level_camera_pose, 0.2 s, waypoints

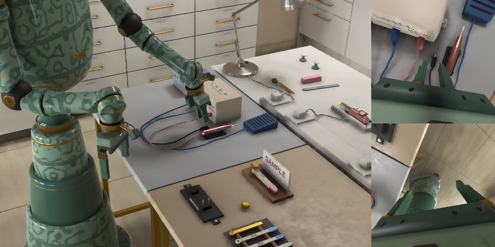R -216 885 1261, 0 100 0, -37 0 -93, 110. L 58 986 1715, 22 97 12, 49 0 -87, 28. Base. Camera 1044, 0 51 86, 100 1 0
R446721565500600500463500407110 L514747679522597512549500413028 B500500500

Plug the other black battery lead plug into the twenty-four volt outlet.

L514751678523597512549500413029
